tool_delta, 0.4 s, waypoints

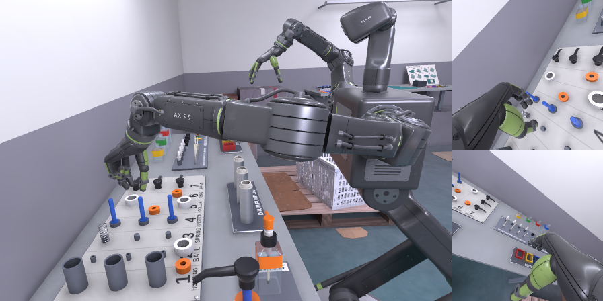R 164 79 1154, 0 100 0, -99 0 15, 96, tips 15 -12 123, 21 106 124, 4 106 125, -13 107 122, -28 104 102. L -237 278 602, 1 100 -1, 88 -2 -48, 31, tips 15 -24 125, 24 -69 126, 7 -70 125, -10 -41 66, -21 -39 59. Base. Camera 413, -1 31 95, 100 4 0

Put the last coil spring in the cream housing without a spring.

R500500500 L434452547501499494501t500501500i500499500m500500500r500500500l500500499
